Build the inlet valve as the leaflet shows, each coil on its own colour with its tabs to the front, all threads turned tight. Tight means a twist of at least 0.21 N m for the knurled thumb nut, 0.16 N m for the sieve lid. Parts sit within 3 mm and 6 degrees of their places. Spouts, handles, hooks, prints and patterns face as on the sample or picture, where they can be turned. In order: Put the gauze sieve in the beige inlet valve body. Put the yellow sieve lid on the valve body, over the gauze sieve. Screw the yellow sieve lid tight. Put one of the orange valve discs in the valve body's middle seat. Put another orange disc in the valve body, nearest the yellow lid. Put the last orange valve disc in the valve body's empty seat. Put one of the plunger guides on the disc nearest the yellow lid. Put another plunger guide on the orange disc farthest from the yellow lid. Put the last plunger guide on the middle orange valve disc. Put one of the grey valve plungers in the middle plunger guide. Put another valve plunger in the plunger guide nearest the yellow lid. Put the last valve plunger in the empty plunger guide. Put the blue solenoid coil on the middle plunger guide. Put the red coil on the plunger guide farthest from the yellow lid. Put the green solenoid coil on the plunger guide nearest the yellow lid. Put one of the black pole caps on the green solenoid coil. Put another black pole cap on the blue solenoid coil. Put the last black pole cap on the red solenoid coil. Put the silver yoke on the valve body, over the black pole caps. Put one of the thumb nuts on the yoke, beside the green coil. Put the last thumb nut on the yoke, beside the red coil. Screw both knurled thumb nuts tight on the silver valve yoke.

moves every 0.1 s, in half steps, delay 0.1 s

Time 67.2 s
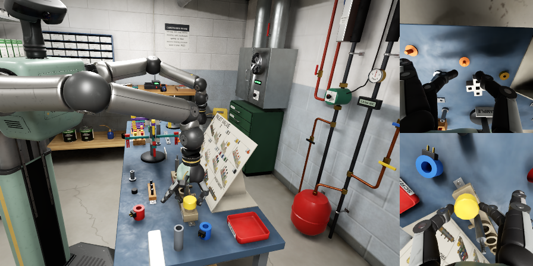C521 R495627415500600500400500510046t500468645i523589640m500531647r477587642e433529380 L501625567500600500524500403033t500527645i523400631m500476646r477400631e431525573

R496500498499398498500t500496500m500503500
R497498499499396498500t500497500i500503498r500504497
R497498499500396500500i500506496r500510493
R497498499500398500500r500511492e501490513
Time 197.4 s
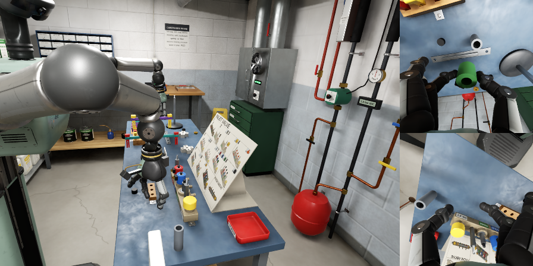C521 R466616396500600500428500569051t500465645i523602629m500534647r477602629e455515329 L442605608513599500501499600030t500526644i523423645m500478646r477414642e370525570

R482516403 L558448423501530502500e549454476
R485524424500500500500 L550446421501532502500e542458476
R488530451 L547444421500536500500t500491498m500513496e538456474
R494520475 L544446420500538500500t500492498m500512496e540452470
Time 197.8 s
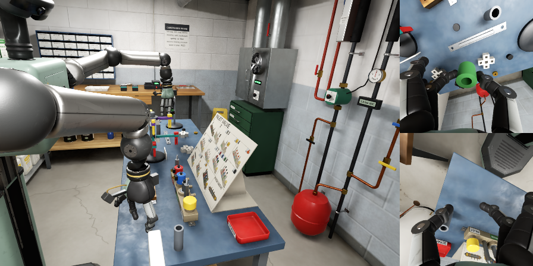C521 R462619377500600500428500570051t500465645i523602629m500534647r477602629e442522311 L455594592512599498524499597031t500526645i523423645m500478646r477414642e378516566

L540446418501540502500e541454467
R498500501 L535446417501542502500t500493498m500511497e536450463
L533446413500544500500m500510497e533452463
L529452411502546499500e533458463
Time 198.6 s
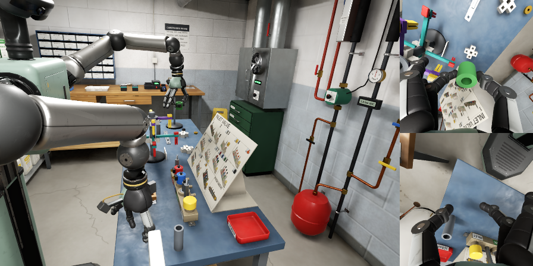C521 R461622374500600500428500570051t500465645i523602629m500534647r477602629e440524309 L472574553508600495579497561031t500526645i523423645m500477646r477414642e392496551

L523490398500550500500t500492498m500512496
L521500397502548499500
L519506396502548499500t500491498m500513496
L519512398502546499500
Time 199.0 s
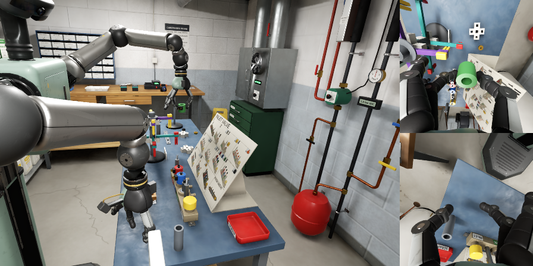C521 R461622374500600500428500570051t500465645i523602629m500534647r477602629e440524309 L478572527505600493597496523031t500526645i523423645m500478646r477414642e401491540

L518516397502546499500
L515522401502542499500
L513528400501540497500t500492498m500512496
L512532403499538498500m500511497
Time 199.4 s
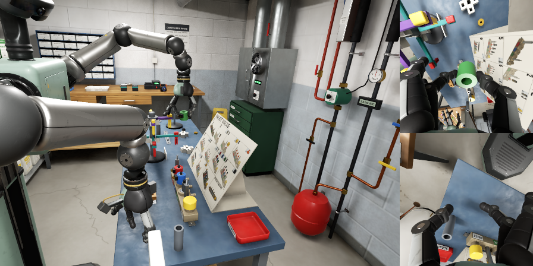C521 R461622373500600500428500570051t500465645i523602629m500534647r477602629e440524309 L482576507503600494600496492031t500526645i523423645m500478646r477414642e408491533

L510534404500536500500t500493498
L510536404502532499500
L510538404501530497500m500511497
L509540405499528498500m500510497
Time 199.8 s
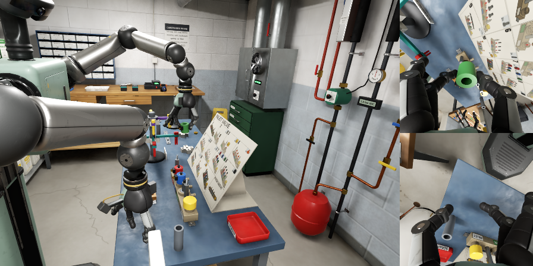C521 R462622373500600500428500570051t500465645i523602629m500534647r477602629e440524309 L486585482502600494593496463031t500526645i523423645m500477646r477413642e419495519

L508542408499524498500
L508544408499522498500t500494499
L508544408499520498500
L508544408499518498500
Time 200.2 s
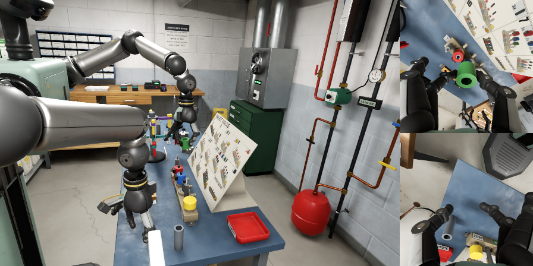C521 R461622373500600500428500570051t500465645i523602629m500534647r477602629e440524309 L488594464502600493585495448031t500526645i523423645m500477646r477413642e425499509

L506544411501518497500
L504538427501514497500i500499500m500509497
L503528441499510498500i500498500m500508498r500497498
L501514471t500495499i500497499
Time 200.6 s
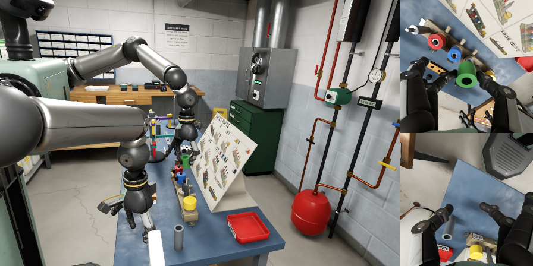C521 R462622373500600500428500570051t500465645i523602629m500534647r477602629e441524309 L490604443502600494577494437031t500526645i523422645m500477646r477413642e432507491

L499502494500502500500i500497499r500496497
L497498502i500497498m500507498r500496497
Li500496498r500495497
Lt500496499i500496498
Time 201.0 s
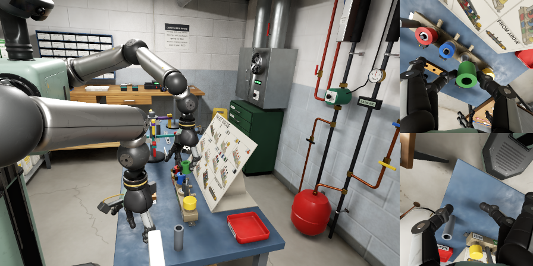C521 R461622374500600500428500570051t500465645i523602629m500534647r477602629e441524309 L490606440502600494576495435031t500526645i523419643m500477646r477413641e433508490

Li500496498m500506498r500495496
R498498501 L498498504i500497498r500497497
L497498507r500499499
Lm500507498r500503502
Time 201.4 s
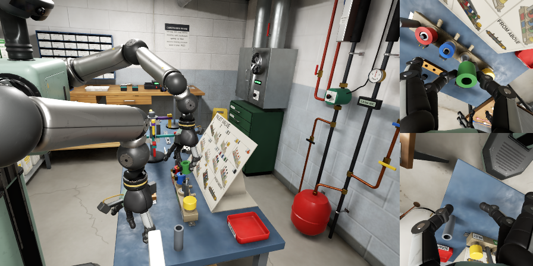C521 R462622373500600500428500570051t500465645i523602629m500534647r477602629e441524309 L491606440502600494576495435032t500526645i523414641m500477646r477408638e433508490

Lt500495499i500501500m500508498r500506504
Lt500494498i500502501m500509497
Li500503502
L493500497500504500500m500509498r500503502
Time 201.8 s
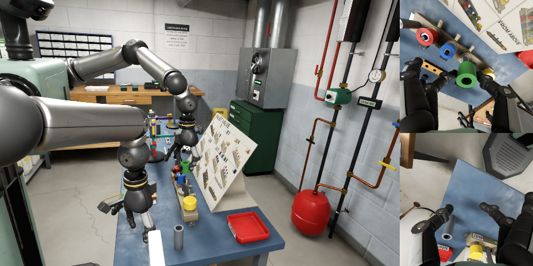C521 R462622373500600500428500570051t500465645i523602629m500534647r477602629e441524309 L490606441502600494576495435031t500526645i523415641m500477646r477413641e433508491

L488506489500510500500i500502502r500503501
L485516488500510500500t500493498i500503502m500511497r500503501
L490526492i500504502r500503501
L496528498i500502501m500510497r500505502
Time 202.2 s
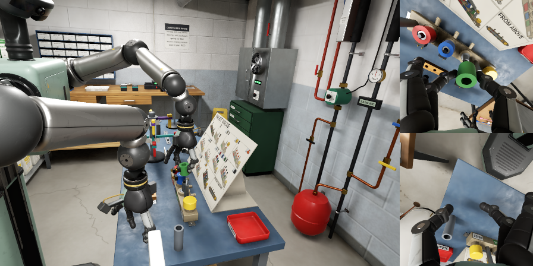C521 R462622373500600500428500570051t500465645i523602629m500534647r477602629e441524309 L489608438501600494572495431031t500526645i523417643m500477646r477416642e433508490

L497526502500500500500t500494499i500501500
L497522502t500495499i500501500m500509497r500502501
L497518502i500500499
L497512502i500498499m500508498r500498499
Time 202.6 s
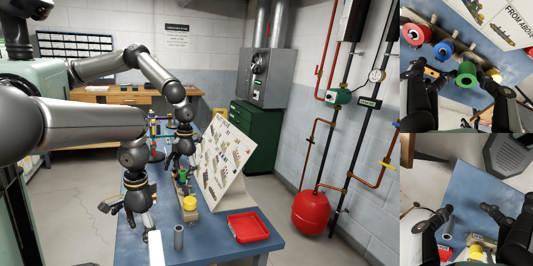C521 R462622373500600500428500570051t500465645i523602629m500534647r477602629e441524309 L489614438501600494572495431031t500526645i523420644m500477646r477420644e434512489

L496508500r500498499
L498506501i500497499r500497499
L501502502
L502502503497500507500t500495499i500498499r500498499
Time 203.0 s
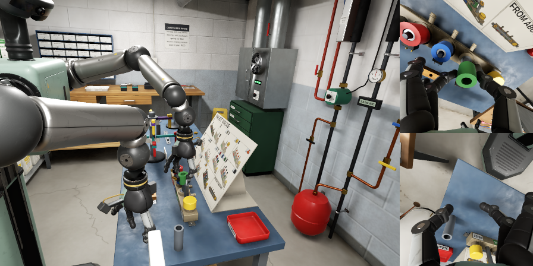C521 R462622373500600500428500570051t500465645i523602629m500534647r477602629e441524309 L489617438501600494572495431031t500526645i523418643m500477646r477418643e435514489

L503504505489500521500i500498499m500507498r500498499
L505502504488500522500i500498499
L502500503493500511500t500496499i500498499r500498499
Li500498499r500498499
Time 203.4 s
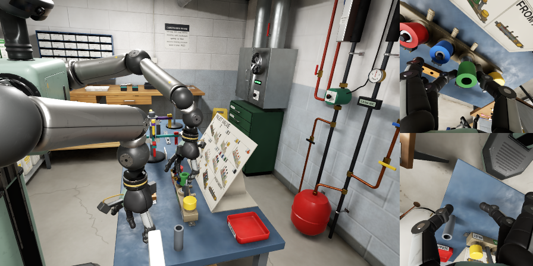C521 R462622373500600500428500570051t500465645i523602629m500534647r477602629e441524309 L490618439489599488572499431031t500526645i523415642m500477646r477415642e436518486

hold
hold
hold
R499498503
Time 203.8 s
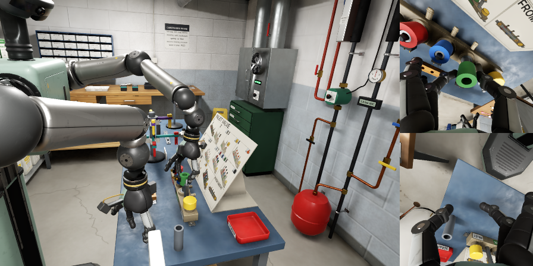C521 R461622373500600500428500570051t500465645i523602629m500534647r477602629e441524309 L490618439489599488572500431032t500526645i523414641m500477646r477414641e436518486

hold
L496504500
L496512500500502500500
L497518502
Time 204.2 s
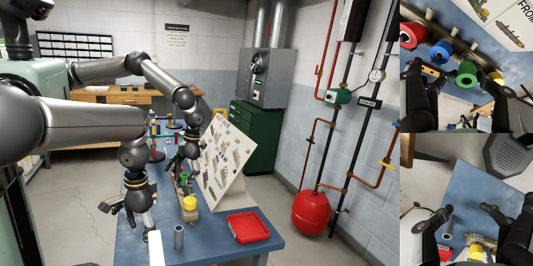C521 R462622374500600500428500570051t500465645i523602629m500534647r477602629e441524309 L490619439489599488572500431032t500526645i523414641m500477646r477414641e436519486

L497520502
L497520502
L498520501
L497514499
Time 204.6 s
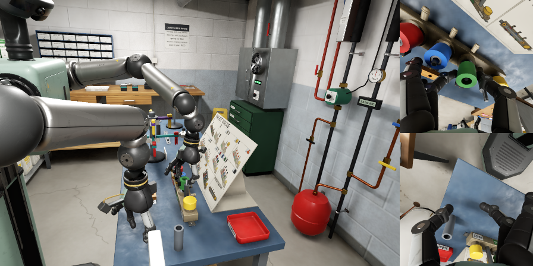C521 R462622374500600500428500570051t500465645i523602629m500534647r477602629e441524309 L490623439489599488572500430032t500526645i523414641m500477646r477414641e437521485

L496508500
L497502502
hold
hold
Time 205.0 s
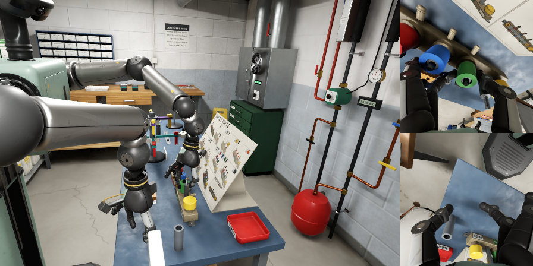C521 R462622374500600500428500570051t500465645i523602629m500534647r477602629e441524309 L490626438489599488572500430032t500526645i523414641m500477646r477414641e437523485

L497500502t500497499m500505498
Lt500499500m500502500
Lt500501500m500499500
hold
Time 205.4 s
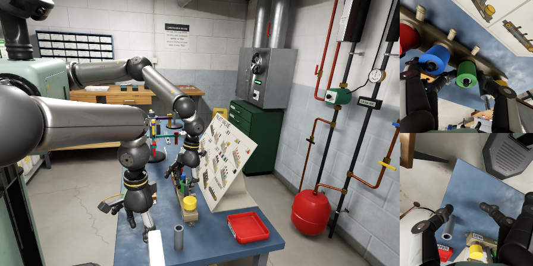C521 R462622374500600500428500570051t500465645i523602629m500534647r477602629e441524309 L490626439489599488572500430033t500527645i523413641m500476647r477414641e437523485

L497494502t500501500m500499500
L497486502t500501500m500499500
L496468500t500503500m500497500
L497450502t500506500i500495497m500493500r500495497
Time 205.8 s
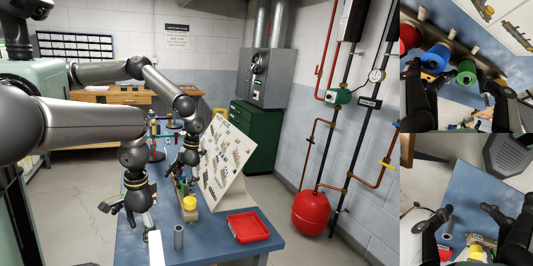C521 R462622374500600500428500570051t500465645i523602629m500534647r477602629e441524309 L490624439489599488572500430035t500528645i523413641m500475647r477414641e437522485

L498436504t500507500i500490493m500492500r500489493
L497424511i500488491r500487491
L500418533i500489492m500496500r500490492
L502420556i500493494r500494495
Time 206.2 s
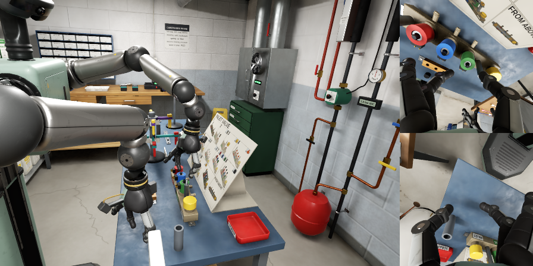C521 R462622373500600500428500570051t500465645i523602629m500534647r477602629e441524309 L490607442489599488572500430049t500534645i523402633m500467647r477402633e434511488

L506434581502500499500i500496497
L507456597i500499499e482462542
L507476604502500499500i500497497r500497497
L508492606i500498498
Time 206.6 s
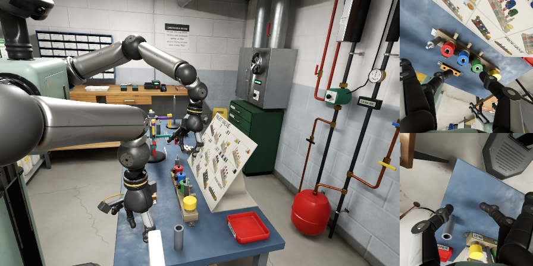C521 R462622374500600500428500570051t500465645i523602629m500534647r477602629e441524309 L492597461490599489572499430051t500535645i523399631m500466647r477399631e430502499

L507500609502502499500i500497498r500498498
L508504606i500497497r500497497e494514544
L508506606502500496500i500498498e499528548
L505508610503500498500e497526544
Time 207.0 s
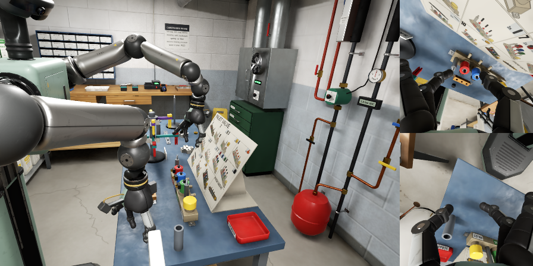C521 R462622374500600500428500570051t500465645i523602629m500534647r477602629e441524309 L494597482491599490571499430051t500535645i523398629m500466647r477400631e428502507

L504508611503502498500e497524537
L500508609e495522534
L496508606503500498500
L490508608504500495500
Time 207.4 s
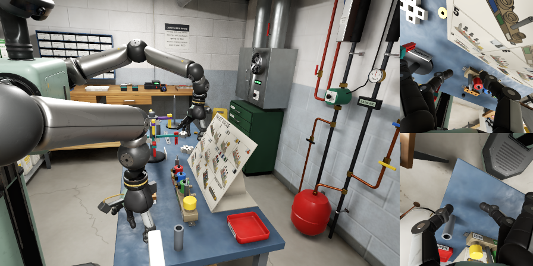C521 R462622374500600500428500570051t500465645i523602629m500534647r477602629e441524309 L495600506492599492571500429051t500535645i523397629m500466647r477400631e426507517

L474508606e477512554
L461508603502502496500e469512564
L450510600503502498500
L445508593503502498500
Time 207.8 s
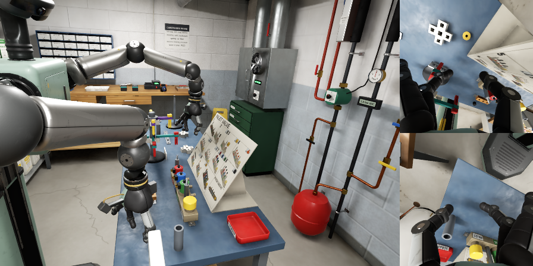C521 R462622374500600500428500570051t500465645i523602629m500534647r477602629e441524309 L490602529495600494570499428051t500535645i523397629m500466647r477400631e420509530

L442508591503500498500e451506564
L438508589502500496500e447512566
L432510588503502498500
L429508582503502498500
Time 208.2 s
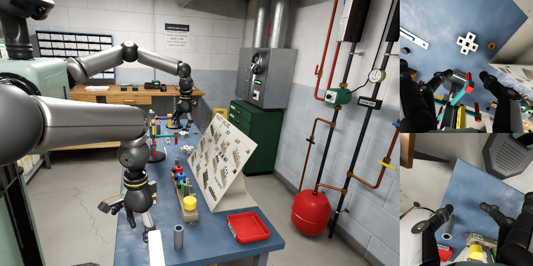C521 R462622374500600500428500570051t500465645i523602629m500534647r477602629e441524309 L475605552497600497569500428051t500535645i523397629m500466647r477400631e405509548

L426508577503500498500
L422508575e430520554
L420506572501502497500
L414510570
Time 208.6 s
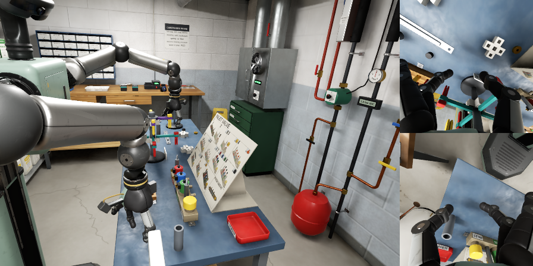C521 R462622374500600500428500570051t500465645i523602629m500534647r477602629e441524309 L458607569499600498569499427051t500535645i523397629m500466647r477400631e388512561

L417514567502500499500
L417524564
L426540558502500499500e438540529
L438554551e448552526
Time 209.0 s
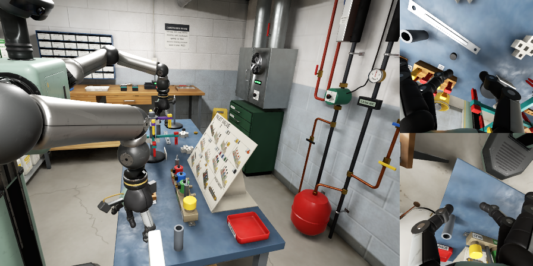C521 R462622374500600500428500570051t500465645i523602629m500534647r477602629e441524309 L442611582499600499569499427051t500535645i523397629m500466647r477400631e376515567

L457562534502500499500e475548516
L479558516e489540509
L492534503
hold
